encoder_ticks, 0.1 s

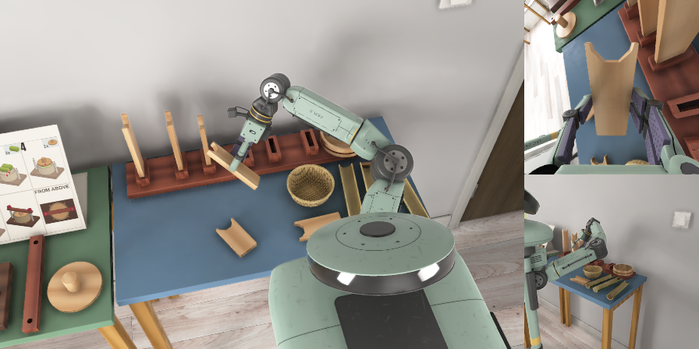R joints 41 111 -76 86 -39 87 -13, 691 188 174, -21 53 -82, 87 -28 -41, 61. Torso joints 618. Base. Camera -281 249 1341, 61 -8 -79, -19 -98 -5
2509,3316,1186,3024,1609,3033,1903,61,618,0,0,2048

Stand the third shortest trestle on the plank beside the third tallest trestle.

2550,3277,1175,3026,1654,2944,1701,51,618,0,0,2048
